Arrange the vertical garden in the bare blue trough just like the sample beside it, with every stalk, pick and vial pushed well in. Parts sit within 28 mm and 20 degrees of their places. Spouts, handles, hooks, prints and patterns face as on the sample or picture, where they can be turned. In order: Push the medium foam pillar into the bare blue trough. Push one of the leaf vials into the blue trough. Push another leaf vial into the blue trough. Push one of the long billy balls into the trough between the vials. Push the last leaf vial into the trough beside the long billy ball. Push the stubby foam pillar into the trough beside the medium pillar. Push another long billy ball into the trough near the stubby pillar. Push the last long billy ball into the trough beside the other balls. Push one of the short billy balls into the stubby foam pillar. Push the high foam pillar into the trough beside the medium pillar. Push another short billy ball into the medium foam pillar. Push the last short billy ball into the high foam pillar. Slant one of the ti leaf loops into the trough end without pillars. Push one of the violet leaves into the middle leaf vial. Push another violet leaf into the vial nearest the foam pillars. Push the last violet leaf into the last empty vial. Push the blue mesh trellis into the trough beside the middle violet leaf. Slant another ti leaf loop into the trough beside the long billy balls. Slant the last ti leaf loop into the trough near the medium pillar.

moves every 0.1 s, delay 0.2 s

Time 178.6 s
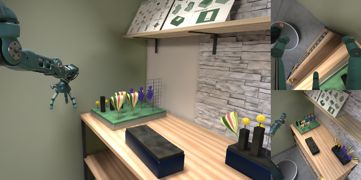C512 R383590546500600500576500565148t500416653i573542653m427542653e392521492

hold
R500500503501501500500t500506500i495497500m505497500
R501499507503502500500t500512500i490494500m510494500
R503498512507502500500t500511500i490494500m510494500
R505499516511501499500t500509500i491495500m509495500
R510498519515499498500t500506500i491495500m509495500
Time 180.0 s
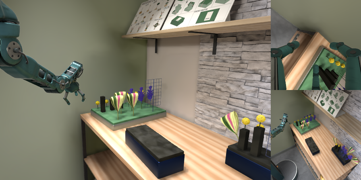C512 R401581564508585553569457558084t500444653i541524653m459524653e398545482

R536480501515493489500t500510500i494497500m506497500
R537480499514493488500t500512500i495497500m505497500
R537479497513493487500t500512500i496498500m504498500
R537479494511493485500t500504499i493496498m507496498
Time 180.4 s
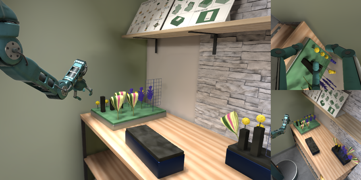C512 R416572565513569571555435553061t500457653i532518653m468518653e403551477

R537479491510493484500t500514495i480488492m520488492
R536479489509493484500t500502500i499499500m501499500
R535479487507493484500t500510498i493496497m507496497
R534480485506493483500t500498502i510506503m490506503
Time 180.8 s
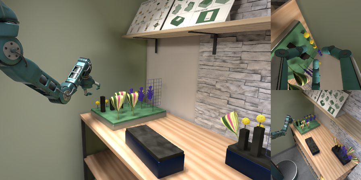C512 R432563562519554582533418546033t500469650i519511649m481511649e408555472

R534480483505493482500t500498501
R534481481503493482500
R533481479502493482500
R532482478500493482500
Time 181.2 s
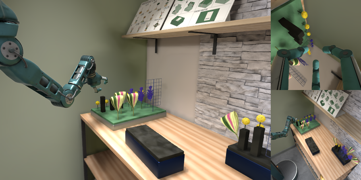C512 R446554555522543588506410542047t500467652i527516652m473516652e414557467

R532483476499494481500
R531484473498494481500
R531486471497495481500
R530486470495495482500
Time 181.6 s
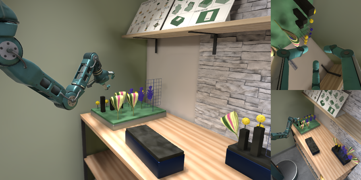C512 R460547545524537590477412542049t500467652i528516652m472516652e419559463

R530487469494495482500
R530488467493496482500
R529489464491496483500
R528490463490497484500
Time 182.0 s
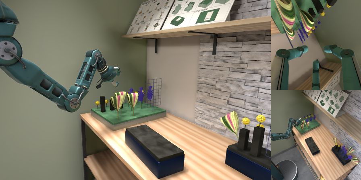C512 R473541532527538588453425547049t500467652i528516652m472516652e424559458

R528490461489497484500
R528490459488498484500
R528489457487499485500
R527490456486499486500
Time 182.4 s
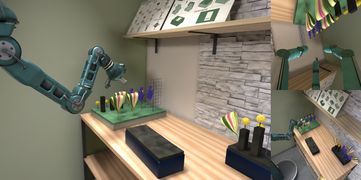C512 R485537515533545583435447555049t500467652i528516652m472516652e431559453

R526489455486499486500
R526488453485500487500
R525487452485501488500
R523486451485502489500
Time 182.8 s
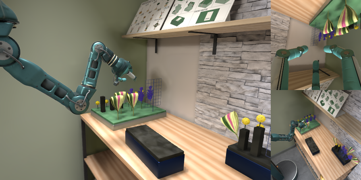C512 R496533495542554573426473562049t500467652i528516652m472516652e437557448

R522486451484503490500
R520484450484503491500
R519482450485503492500
R517481450485504492500
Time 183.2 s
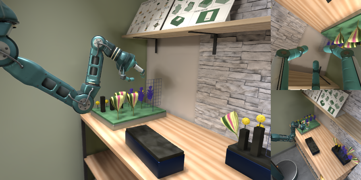C512 R506527474552562558426499568049t500467652i528516652m472516652e445554442

R515480451485504493500
R513479451485505494500
R511477450485505494500
R509476451486506494500
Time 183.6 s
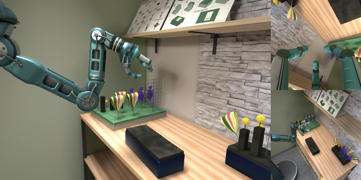C512 R513518452562567541431521570049t500467652i528516652m472516652e452548436

R507475451487506495500
R505474451487507496500
R504474450487507496500
R502476450488508497500
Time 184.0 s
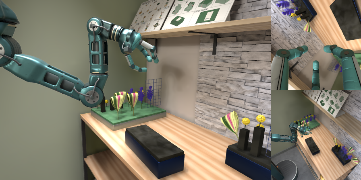C512 R516508430569569522439539569049t500467652i528516652m472516652e459541429

R500478449489509498500
R498483448489509500500
R495489447490510501500
R493501454491509503500
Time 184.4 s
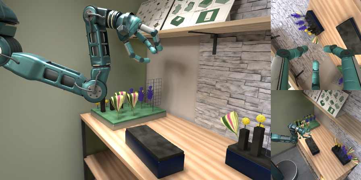C512 R516499408572569501449552568049t500467652i528516652m472516652e464534419

R492514464493507504500
R494521478496504503500
R498520491
R500514498
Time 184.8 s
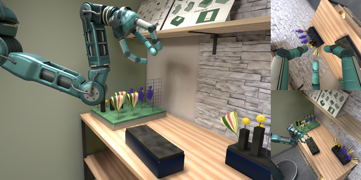C512 R513503392569572487453557567049t500467652i528516652m472516652e463538411

R500506500
hold
R500500500500500501500
hold
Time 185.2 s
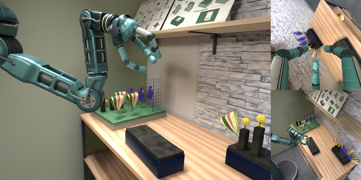C512 R513506391569571487453557567049t500467652i528516652m472516652e461541411

hold
B500500503
B500500511
B500500523
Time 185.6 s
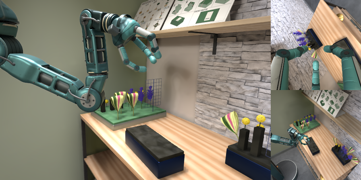C512 R513507391568572487453557567049t500467652i528516652m472516652e462541411

R500500502 B500500536
B500500547
B500500556
R499500501 B500500563
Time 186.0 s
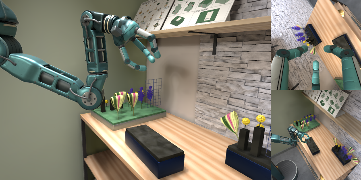C512 R513507405569572494446557563049t500467652i528516652m472516652e460541419

B500500570
B500500576
R499500501 B500500580
B500500581
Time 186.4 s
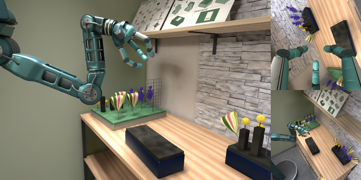C512 R508507433569572508435557551049t500467652i528516652m472516652e453541437

B500500581
B500500579
B500500576
B500500571
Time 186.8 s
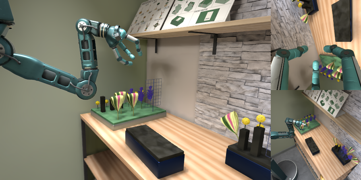C512 R496507465565572523425557534049t500467652i528516652m472516652e442541455

B500500564
B500500554
R501499499 B500500544
B500500534
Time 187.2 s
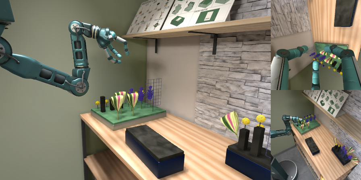C512 R480507487560572535420557519049t500467652i528516652m472516652e429541468

B500500523
R501500499 B500500512
R501500499 B504500503
B512500499
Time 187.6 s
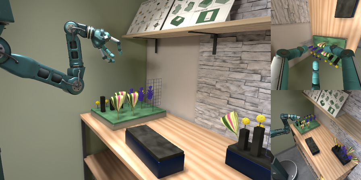C512 R474506495557572540419557513049t500467652i528516652m472516652e424541472

B523500499
B534500500
B544500500
R500502505 B553500500
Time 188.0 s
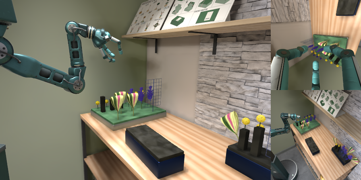C512 R475506502557572540419557514049t500467652i528516652m472516652e425541480

B560500500
B565500500
B568500501
B569500501
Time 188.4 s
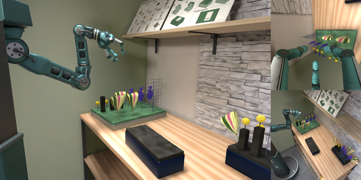C512 R476507527557572540419557513049t500467652i528516652m472516652e427541504

B568500501
B565500500
B561500500
B554500500
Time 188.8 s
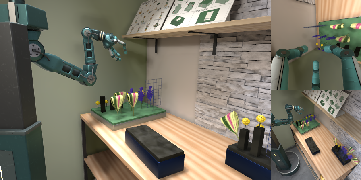C512 R478507557557572540419557513049t500467652i528516652m472516652e428541533

B546500500
B537500500
B527500500
B515500500
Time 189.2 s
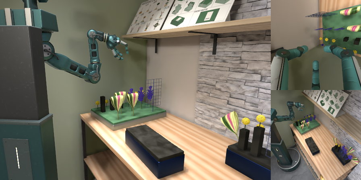C512 R480507577557572540419557513049t500467652i528516652m472516652e430541553

B505500499
B500500493
B499500483
B500500471
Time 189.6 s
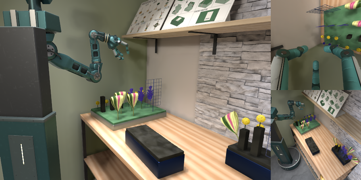C512 R480507580557572539419557514049t500467652i528516652m472516652e430541557

R501501501 B500500460
B501500451
B500500443
R501499498 B500500436
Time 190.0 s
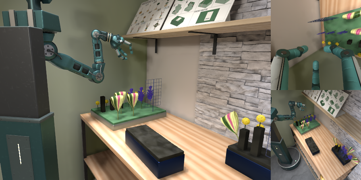C512 R490507568561572533421557522049t500467652i528516652m472516652e438541550

B500500430
B500500425
B500500421
R500500500 B500500418
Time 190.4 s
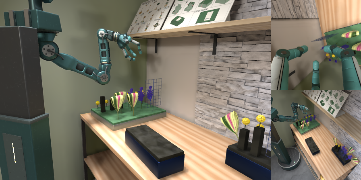C512 R505506543566572520427557538049t500467652i528516652m472516652e451541536

B500500417
B500500417
B500500419
B500500422
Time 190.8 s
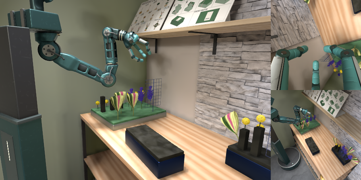C512 R516507511569572504438557554049t500467652i528516652m472516652e462541517

B500500426
R500500501 B500500433
B500500439
B500500447
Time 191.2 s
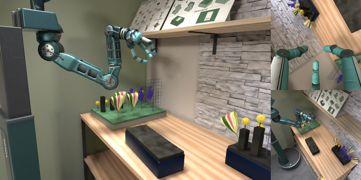C512 R519507480568572489451557566049t500467652i528516652m472516652e467541498

R499500501 B500500456
B500500466
R500500502 B500500476
B500500487
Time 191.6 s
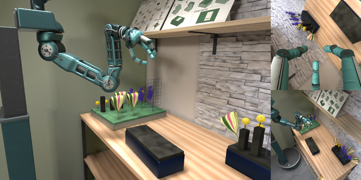C512 R518507461566572480460557572049t500467652i528516652m472516652e469541486

R500500502
hold
hold
hold
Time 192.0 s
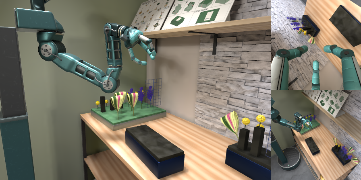C512 R517507458566572478462557573049t500467652i528516652m472516652e469541484

hold
R498495504500499500500
R496490511500498501500
R493489522499496502500
R490491532498494503500
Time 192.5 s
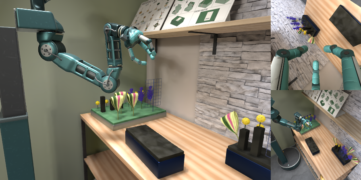C512 R517505459566572479461557573049t500467652i528516652m472516652e470539485

R487492542497492503500
R486492549497490502500
R488493554499490499500
R490494555502491496500
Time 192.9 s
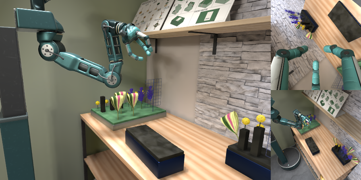C512 R512502474565574483453557567049t500467652i528516652m472516652e472534498

R490499554503491497500
R489505553503490498500
R488510553502489500500
R487514552501488502500
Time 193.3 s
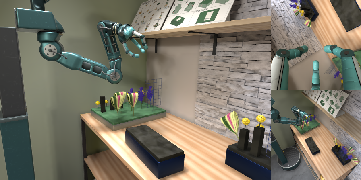C512 R508500497570571493446558561049t500467652i528516652m472516652e468535517

R485517551500488503500
R484520549499488504500
R482522547498487505500
R481524546497486505500
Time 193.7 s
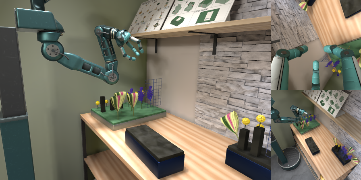C512 R502506519568573506435556551049t500467652i528516652m472516652e459540531

R480526544496486506500
R479528543495486506500
R478530541494485507500
R476532539493485507500
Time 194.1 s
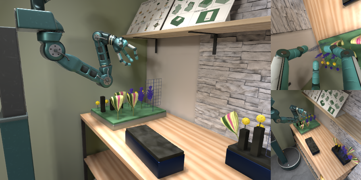C512 R494517538560579514422553534049t500467652i528516652m472516652e447548540

R475534536492485507500
R475535534491485507500
R474535531491485508500
R473536527491485508500
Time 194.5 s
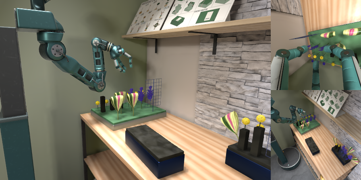C512 R483531555549586517413548511049t500467652i528516652m472516652e434557543

R473538524490485508500
R472538522490486509500
R472538520491488509500
R472538519493490509500
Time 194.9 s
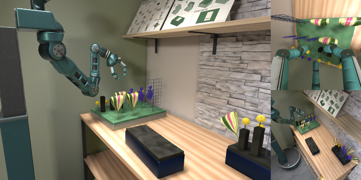C512 R472547566535593513408537485049t500467652i528516652m472516652e424564541

R475536517495492508500
R480531515497494506500
R487524512499495504500
R494517508
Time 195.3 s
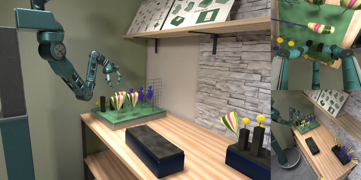C512 R460563574522597507408523469049t500467652i528516652m472516652e416570537

R498509504500499501500
hold
hold
R500500499
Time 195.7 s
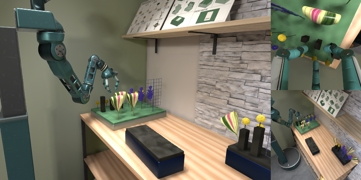C512 R457569577519598507408521466049t500467652i528516652m472516652e414572535

R500501499t500502500i499499500m501499500
R500506500t500505499i494497499m506497499
R501512501t500501500i499499500m501499500
R501518502t500505499i494496498m506496498
R501521502t500498501i502501501m498501501
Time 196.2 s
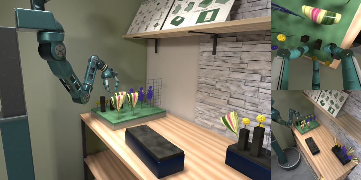C512 R457571577519598507408521466043t500470652i526515652m474515652e414573533

R501523502t500498501
R501523502
R500523501
R500522500
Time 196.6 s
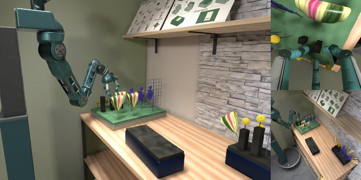C512 R458579578519598507408520466045t500469653i526515652m474515652e411576528

R500519500
R500515500
R500509500
hold
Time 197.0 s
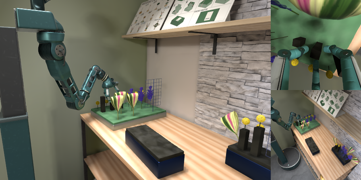C512 R458588578519598507408520466046t500469653i527516653m473516653e409579523

hold
R500500500
Rt500503500i497499500m503499500
Rt500506500i496497500m504497500
hold
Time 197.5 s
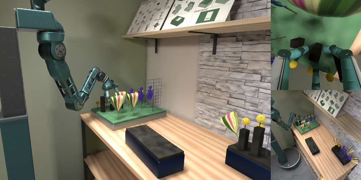C512 R458590578519598507408521466045t500469653i527515653m473515653e408579522

Rt500506500i496497500m505497500
Rt500505500i495497500m504497500
Rt500505500i499500500m505497500
Rt500501500m505497500
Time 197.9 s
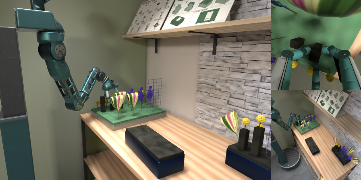C512 R458590578519598507408521466033t500477653i523513653m479512653e408579522

R500500500t500500499m505497500
Rt500504498i495497498m503498498
Rt500509497i489494496m507496496
R500499500t500511496i488493495m509495495
R500493500
R500486500i489493495
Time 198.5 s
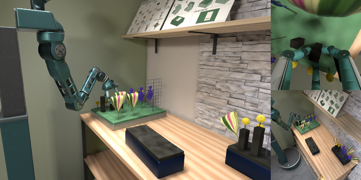C512 R458590578519598507408521466029t500478653i522513653m482510652e408579522

R500479500t500510496i487492494m511494494
R500475499t500511496i486491494m512493494
R500473499t500512495i485491493m513493493
R500473500i485491493
